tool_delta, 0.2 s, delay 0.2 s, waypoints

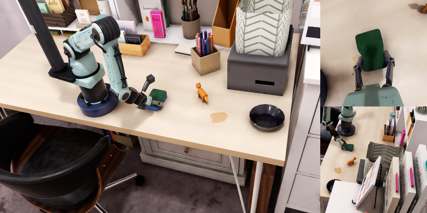R -151 816 874, 27 77 58, 91 0 -42, 50. Camera 1584, -10 69 72, 99 15 0

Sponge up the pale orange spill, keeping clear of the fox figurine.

R531537489499500500499
